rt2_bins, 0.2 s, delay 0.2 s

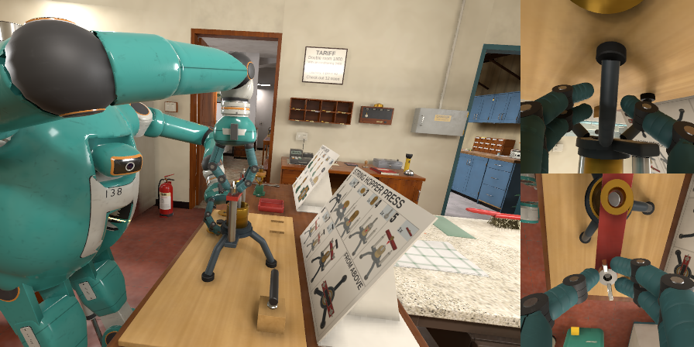R 466 -90 246, 3 0 -100, 99 16 3, 12, tips 0 -16 145, 12 11 146, -12 15 147. L 419 57 67, 37 -65 -66, 86 51 -1, 26, tips 0 22 145, 12 -21 146, -12 -22 146. Base. Camera 563 -615 395, -8 97 -22, 99 9 7

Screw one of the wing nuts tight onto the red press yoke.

0 128 128 128 128 128 128 186 128 125 128 128 132 128 128 131 128 128 128 128 128 128 128 255 128 122 125 128 133 126 128 132 126 128 128 128
